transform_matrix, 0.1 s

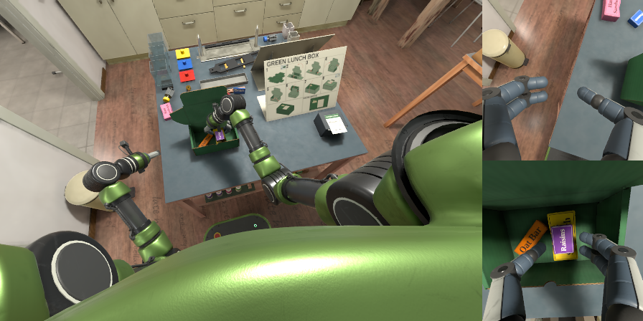R 592 -33 80, 21 0 -98, 0 -100 0, 51, tips 0 -35 145, 12 34 147, -12 33 147. L 494 299 143, 55 15 -83, 24 -97 -2, 40, tips 0 29 130, 12 -28 131, -12 -28 131. Base. Camera 91 -15 821, 39 -10 -91, -26 -97 0
right matrix: 0.978 0.002 0.210 0.592 0.001 -1.000 0.002 -0.033 0.210 -0.002 -0.978 0.080; gripper: 0.051; thumb: 0.000 -0.035 0.145; index: 0.012 0.034 0.147; middle: -0.012 0.033 0.147
left matrix: 0.803 0.239 0.545 0.494 0.189 -0.971 0.147 0.299 0.565 -0.015 -0.825 0.143; gripper: 0.040; thumb: 0.000 0.029 0.130; index: 0.012 -0.028 0.131; middle: -0.012 -0.028 0.131
base: 0.000 0.000 0.000

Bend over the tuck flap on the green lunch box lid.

right matrix: 0.978 0.002 0.207 0.585 0.001 -1.000 0.001 -0.033 0.207 -0.001 -0.978 0.121; middle: -0.012 0.034 0.147
left matrix: 0.803 0.239 0.545 0.494 0.189 -0.971 0.148 0.299 0.565 -0.016 -0.825 0.143; thumb: 0.000 0.030 0.129
